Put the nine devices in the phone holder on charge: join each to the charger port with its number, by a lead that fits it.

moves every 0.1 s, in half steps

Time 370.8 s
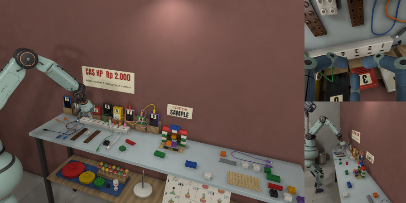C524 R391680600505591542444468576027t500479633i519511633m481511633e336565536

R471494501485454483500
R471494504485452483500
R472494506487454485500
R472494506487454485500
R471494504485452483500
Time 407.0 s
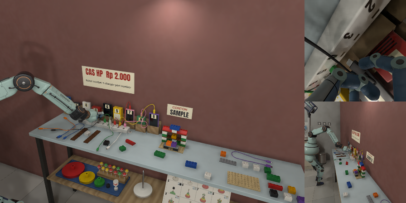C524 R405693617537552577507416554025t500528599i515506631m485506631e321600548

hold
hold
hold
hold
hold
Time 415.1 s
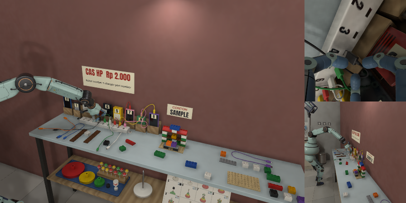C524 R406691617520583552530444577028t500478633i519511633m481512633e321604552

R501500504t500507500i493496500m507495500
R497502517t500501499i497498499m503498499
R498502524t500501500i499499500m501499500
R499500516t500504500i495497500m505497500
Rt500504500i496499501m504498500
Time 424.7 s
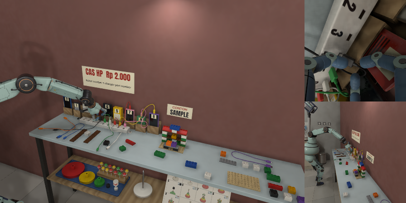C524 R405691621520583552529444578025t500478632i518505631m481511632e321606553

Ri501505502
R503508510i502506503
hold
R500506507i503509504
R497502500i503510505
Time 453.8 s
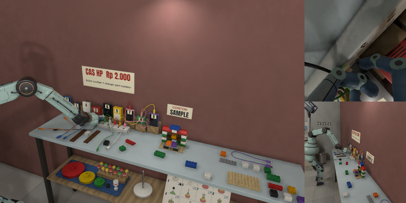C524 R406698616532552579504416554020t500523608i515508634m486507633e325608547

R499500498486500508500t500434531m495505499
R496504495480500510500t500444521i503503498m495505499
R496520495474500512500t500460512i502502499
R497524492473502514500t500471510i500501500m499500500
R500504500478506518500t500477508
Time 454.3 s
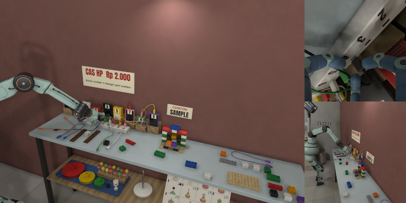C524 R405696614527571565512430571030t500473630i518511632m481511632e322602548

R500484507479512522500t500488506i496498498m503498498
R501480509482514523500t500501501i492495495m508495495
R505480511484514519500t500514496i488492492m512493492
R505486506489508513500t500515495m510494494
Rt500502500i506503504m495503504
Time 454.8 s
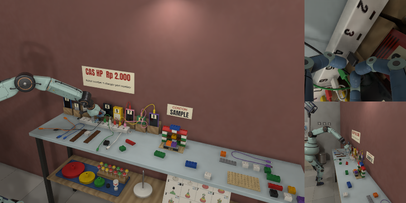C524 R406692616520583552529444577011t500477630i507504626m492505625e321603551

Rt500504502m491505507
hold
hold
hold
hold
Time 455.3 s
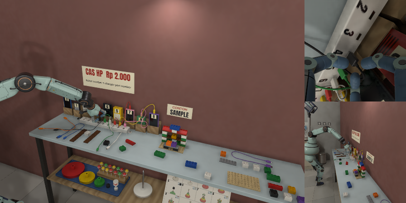C524 R406692616520583553529444577024t500479633i517510632m483510632e321603551

R501500502t500502500i499500500m501500500
R503502508t500506500i496498500m504498500
R505506514
R503506510t500505500i496498500m504498500
R501502504t500504500i496498500m504498500
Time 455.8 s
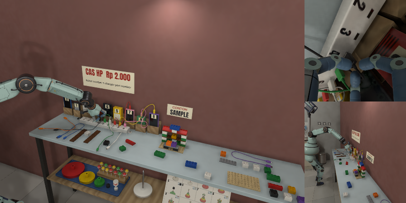C524 R406692618520583553529444577014t500486633i513508632m487508632e321605552

Rt500501500i498499500m502499500
Rt500503498i496497497m504497497
Rt500503498i495497497m505497497
Rt500504498i495497497m505497497
Rt500502499i497499499m503499499
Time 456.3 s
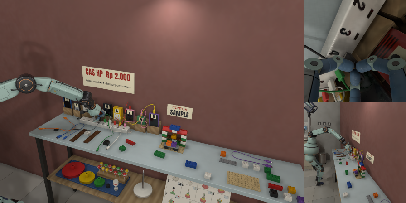C524 R406692618520583553529444577005t500489631i509505630m492505630e321605552

Rt500502499i498499499
hold
Rm502499499
hold
R500500497500494500500t500499501i499500500m501500500
R499498496500490500500t500497501i502502501m497502501
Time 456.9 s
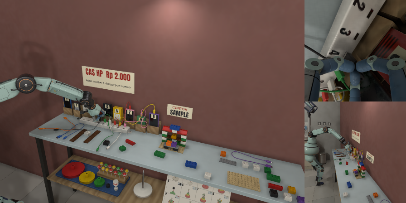C524 R406692617519583553528444578004t500490631i509505631m492504630e322605552

Rt500495502i504503502m495503502
R500500500500496500500m495503502
R501500504500492500500t500497501i503502501
R503502508502486499500m498502501
R505502511502484499500m498502501
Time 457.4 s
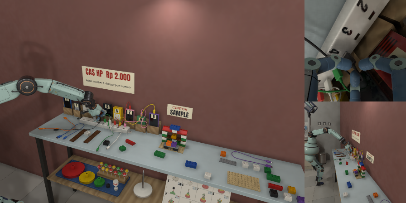C524 R406692618515582555521443580014t500485633i513508633m487507632e323608551

R504500509502486499500
R502500506502492499500
R502500503
hold
hold
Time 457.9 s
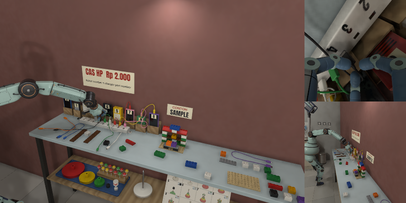C524 R407692619512582556516443580016t500484633i514508633m486508633e324612551

Ri496498500m504498500
Rt500503498i496497497m504498497
Rt500504498i495497497m505497497
Rt500505498
hold
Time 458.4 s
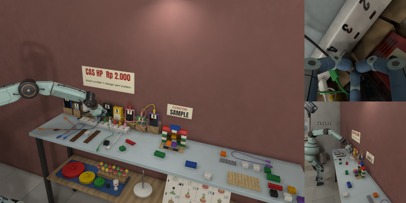C524 R407692619512582556516443580008t500486631i509505630m490506631e324612551

hold
Rm502499499
Ri499499500
hold
Rt500503500
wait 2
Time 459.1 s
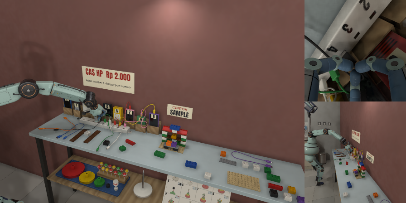C524 R407692619512582556516443580005t500488631i508504630m491505630e324612550

Rt500503499i499499500m502499500
hold
hold
Rt500502500i498499499m503499499
hold
hold
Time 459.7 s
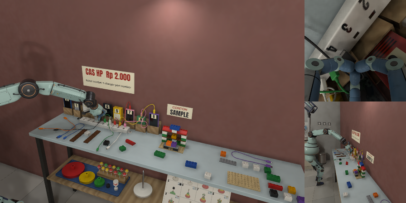C524 R407692619512582556515442580002t500490631i508504631m492504631e324612551

R495500494t500501500i498500499m501500499
R492498486t500496501i503502501m497502501
R492500481504506499500t500490502i508505502m492505502
R493500480509512496500t500488502i510506502m490506502
R490498480510514493500
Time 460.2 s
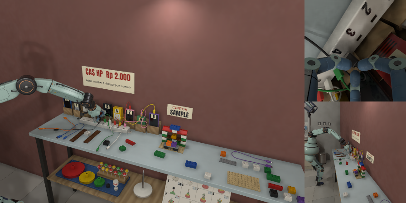C524 R405692616515580559518439577017t500482633i514508632m486508632e323605549

R490498480508514494500t500496500
R490500480509514496500i502501500
R492502481509514496500
R495500489505510496500
hold
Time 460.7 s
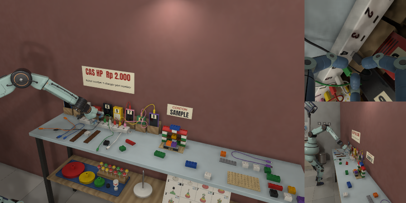C524 R403691611526574562524433570026t500478633i518510633m482511633e319595548

hold
hold
Rt500504504
Rt500505504
Rt500511496
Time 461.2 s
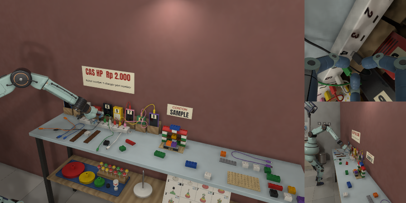C524 R403691611527574562524433570024t500482636i518510633m482511633e319595548

Rt500512495
Rt500512495
Rt500511494
Rt500511493
Rt500511493
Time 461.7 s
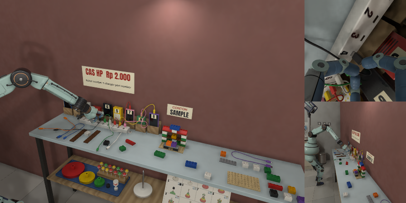C524 R403691611527574562524433570012t500500626i518510633m482511633e319595548

Rt500510492
Rt500510492
Rt500509491
Rt500509491
Rt500508493
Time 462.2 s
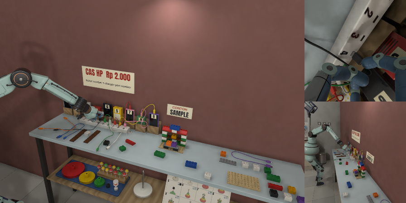C524 R403691611527574562524433570022t500515613i518510633m482511633e319595548

Rt500508491
Rt500507491
Rt500507491
Rt500506492
hold
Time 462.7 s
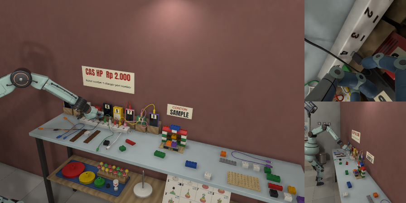C524 R403691611527574562524433570029t500526601i518510633m482511633e319595548

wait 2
Rt500501501
hold
Rt500501502
Rt500501502
hold
Rt500500498i496498501m504498501
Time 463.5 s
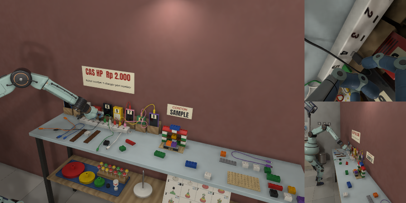C524 R403691611527574562524433570031t500528602i518510633m482511633e319595548

Rt500499498
Ri496498501m504498501
Ri496498501m504498501
Ri496498501m504498501
Rt500500501i496498501m504498501
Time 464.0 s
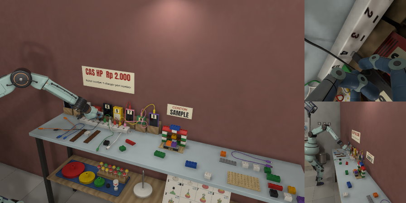C524 R403691611527574562524433570021t500527600i512507635m487508635e319595548

Ri496497501m504497501
Rt500500498i496497501m504497501
Rt500499498i496497501m504497501
Rm504498501
Rt500500499i498499501m502499501
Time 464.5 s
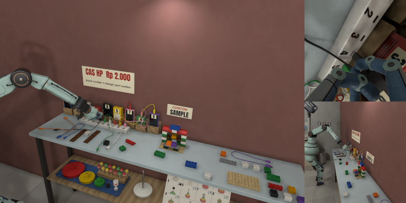C524 R403691611527574562524433570013t500527598i507504636m493504637e319595548

Ri500500502m500500502
Ri500501502m499501502
Rt500500501i501501502m499501502
R497500507492500503500t500500502i501501503m499501503
R498500514486500505500i502501502
R498498518483500507500i502501502m499501502
R498498518483502507500t500500498i502501502m498501502
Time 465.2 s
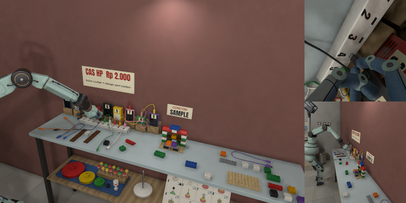C524 R403691613524580555526440575016t500527600i509505640m491506641e319597550

R502500516490502503500m498501503
R505502514496500501500i502501503m498501503
R509502509m498501502
R513504508i502501502m496503503
R514504512t500500501i502501503m493504504
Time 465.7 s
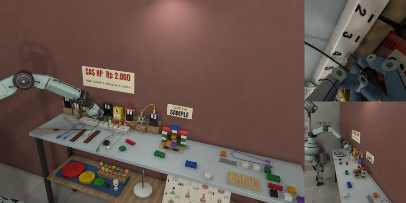C524 R405691616523583551528444578018t500527598i512507644m491505642e319600552

R512506513i503501502m491505504
Rt500500502i502501502m494503503
R502500503t500501502i502503502m497501502
Ri503507503m500500502
Rt500500498i503509503m502499500
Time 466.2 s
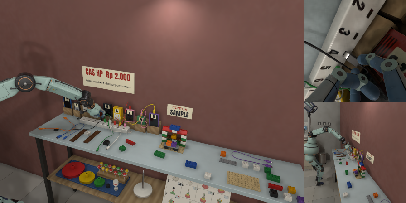C524 R406692618523583551528444578026t500528600i514505646m483510647e320603553

Rt500499498i504511503
R499500498t500499499i505512503
R498498494t500499499
Ri505512503
R500498500t500500501i505509503
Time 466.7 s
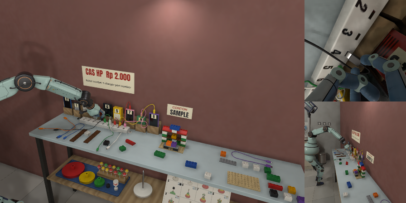C524 R406692617523583551528444578026t500527598i515511647m484509647e320602552

Ri504506503
Rt500501502i504504502
Rt500501502i505506502m496502500
Rt500501502i505506501
Rt500501503i504506501m496502500
Ri504506501
Rt500500501i504507501
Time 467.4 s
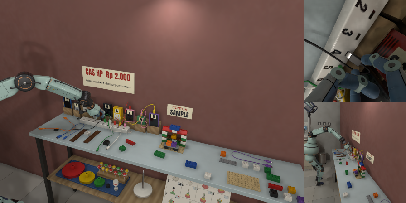C524 R406692617523583551528444578032t500528603i516513647m481511647e320602552

Ri504505501
Ri504503501
Ri504500502
Ri503496502
Ri501493501
Ri500491501
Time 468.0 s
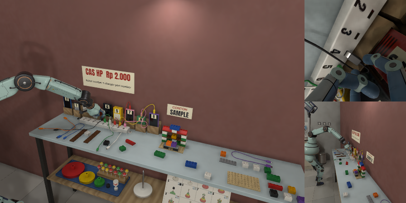C524 R406691617523583551528444578033t500528602i518513648m480511647e320602552

Ri499492500
Ri498495499
R500504500i499501499
R500508493i501505499
R499514488
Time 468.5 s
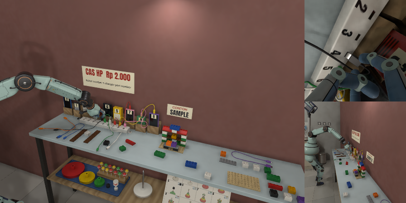C524 R406692616523583551528444578030t500528602i517508647m480511647e320602552

R500514493i503504500
R500512500i502502500
R501510504
R501508504
hold
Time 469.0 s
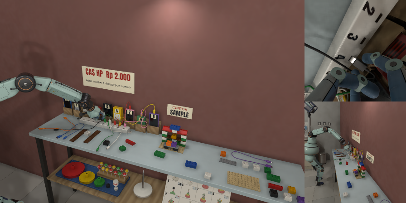C524 R406695616523583551528444578033t500528603i519511647m480511647e321604552

hold
hold
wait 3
R501500502i491495499m509495499
Ri490494498m510494498
Ri490494497m510494497
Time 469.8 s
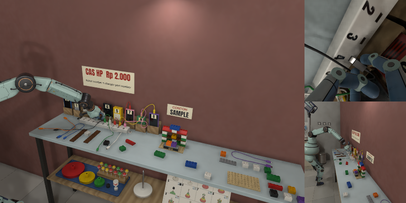C524 R406695616523583551528444578026t500528603i515508646m484509647e321604552

Ri489494496m512494495
Ri488494494m513494494
hold
Rm512496494
Ri489497495
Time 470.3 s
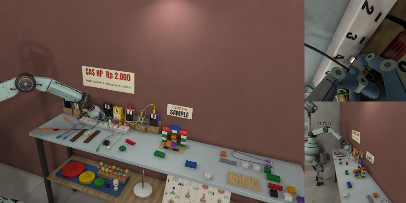C524 R406695616523583551528444578023t500528602i513505646m485506646e321604552

hold
Rm512497495
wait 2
R496502498513498493500
R494502495524496485500
R494504492529496482500
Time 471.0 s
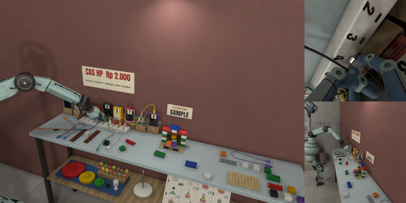C524 R405695616526577559524436573022t500528602i512505645m485506647e320601551

R497504492529496482500
R497504492528496480500
R497504492529498479500
R497504492530498481500
R499504491527496483500
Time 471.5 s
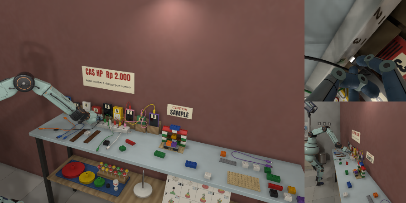C524 R405696615536553577509416554020t500528602i511505645m486504646e322602547

R501504494518498487500
R502506499
R498506501503500500500
R497506500504498502500
R497506500
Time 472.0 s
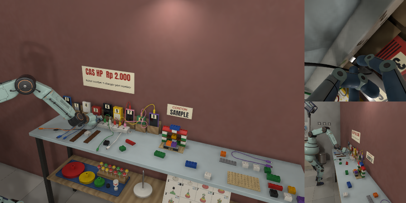C524 R405696614537544582504411546020t500528602i511505645m487504646e324605546

R500504500501500502500
hold
hold
hold
hold
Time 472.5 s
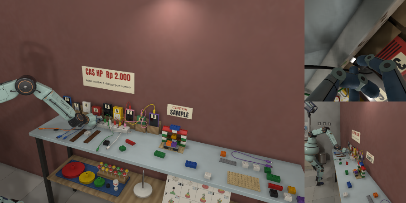C524 R405697614537544582505411546020t500528602i511505645m487505646e324605546

hold
hold
R497498500489502508500
R497496500476504518500
R497492500471506521500
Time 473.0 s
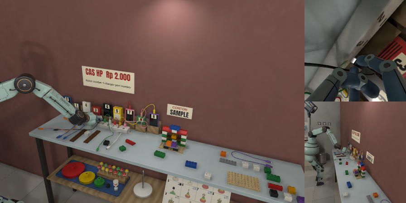C524 R404696614535553577511416553020t500528602i511505645m487505646e323602547

R499492498471506521500
R500494500471506521500
R501494502471506521500
R501496502471506521500
R501496502472506520500
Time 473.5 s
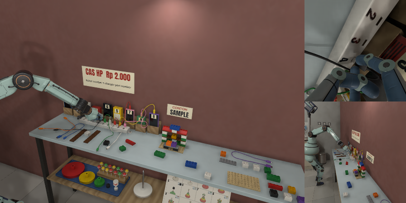C524 R404695614526577558528436571020t500528602i511503645m488507646e320599550

R502498499482506513500
hold
hold
hold
Rt500499497i506504499m493504500
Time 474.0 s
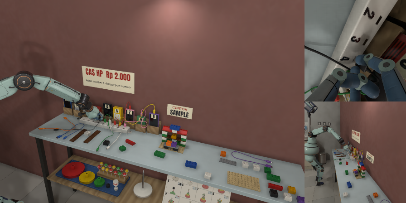C524 R404695613523582552534443575020t500528602i511503645m488507646e320600551

Rm494503499
Rt500500498m494503499
Ri508504501m494503500
Rt500500501i505504502m497502501
Rt500500501i503504502
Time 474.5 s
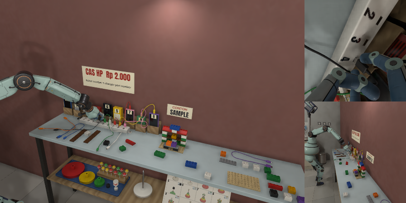C524 R404695613523582552534443575032t500528600i520508645m480511645e320600551

Rt500500502
hold
Ri499501501
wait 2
R501500502498494501500
R504500505498490501500
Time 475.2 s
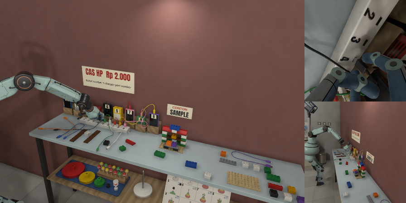C524 R404695614521583552532444577033t500528602i520511647m480512646e320601551

R505500504500490500500
R504500505502490499500
R502500503500492500500
hold
hold
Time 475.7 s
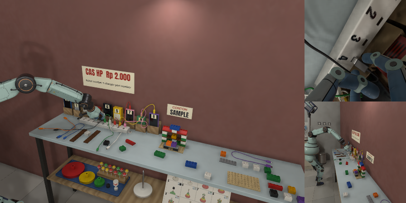C524 R405695614518583553527444578033t500528602i520511647m480512646e322604551

hold
hold
R496500498500514500500
R495500496500526500500
R493498500500530500500
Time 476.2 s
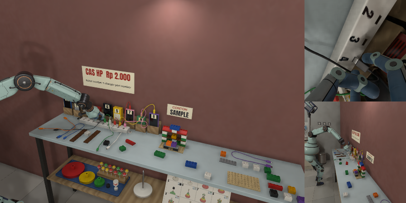C524 R404695614524583550536444574033t500528602i520511647m480512646e320601551

R496498505500530500500
R499500506500526500500
R498500504500518500500
R498500501500510500500
hold
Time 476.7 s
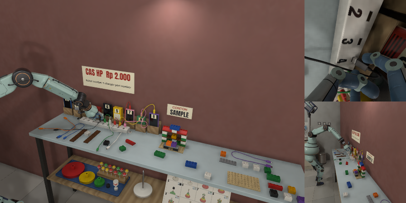C524 R404695615533583546549444567033t500528602i520511647m480512646e317597554

R500500500
hold
R501500502500498500500
R504498502497488502500
R505498504492480506500
R508500504490476507500
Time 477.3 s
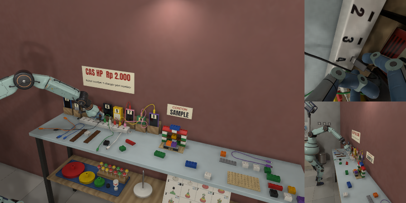C524 R405695615526585545543448574033t500528602i520511647m480512646e318600554

R508502504490474507500
R506504505492474506500
R506504505492478506500
R504504502495488504500
hold
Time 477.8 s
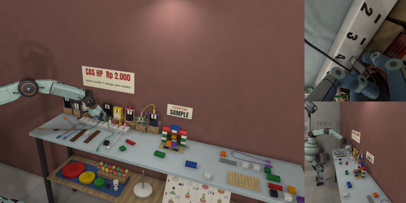C524 R406695616514589543531454583032t500528602i520511647m481511646e323611553

Rm499501501
hold
hold
R501502502
R502502503
hold
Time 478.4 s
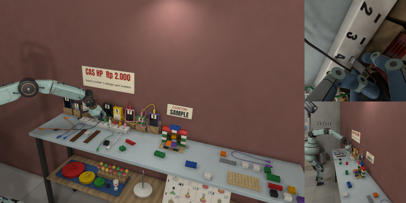C524 R406695616515589543531454583032t500528602i520511647m481511646e323611553

hold
hold
Rm507496500
Ri499500500m511494495
Ri492496498m511494494
Ri492496498m511494494
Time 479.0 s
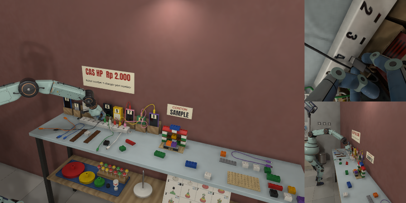C524 R406695617514589544531454583026t500528602i519510647m488507644e323612553

Rm511494493
hold
Ri493498498
Rm509497495
Ri492499497
